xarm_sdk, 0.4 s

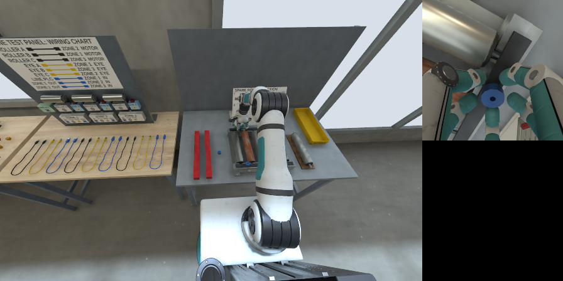R 717 -71 101, 0 0 -100, 89 -46 0, 36, tips 0 -26 147, 25 -8 147, 15 21 147, -16 21 147, -25 -8 147. Base. Camera 18 182 886, 60 -3 -80, -6 -100 0
arm.set_servo_cartesian([717.2, -70.5, 100.7, -180.0, -0.1, 62.4])
arm.set_gripper_position(195)
arm.move_thumb(0.0, -26.2, 146.5)
arm.move_index(25.0, -7.9, 146.9)
arm.move_middle(15.4, 21.1, 146.7)
arm.move_ring(-15.6, 20.9, 146.8)
arm.move_little(-25.2, -8.1, 146.8)
base.move(0.0, 0.0, 0.0)

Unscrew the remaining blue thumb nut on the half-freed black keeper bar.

arm.set_servo_cartesian([717.3, -71.0, 101.1, -180.2, -0.1, 12.1])
arm.set_gripper_position(196)
arm.move_index(25.3, -8.2, 147.0)
arm.move_middle(15.5, 21.0, 146.9)
arm.move_ring(-15.3, 20.4, 146.4)
arm.move_little(-25.1, -8.0, 146.8)
